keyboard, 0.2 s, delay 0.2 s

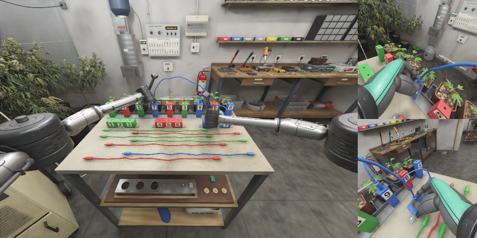R 173 384 556, -25 67 69, 94 1 34, 0, tips 18 38 123, 16 59 126, 6 45 62, -10 43 56, -22 41 51. L -154 323 655, 35 68 65, 86 4 -51, 0, tips 16 -36 124, 17 -58 124, 7 -45 63, -10 -43 56, -22 -42 51. Base. Head 0 28. Camera 451, 0 58 82, 100 0 0

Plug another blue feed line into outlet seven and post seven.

R> a4 r3 s2 L> a3 r3 w1 x1
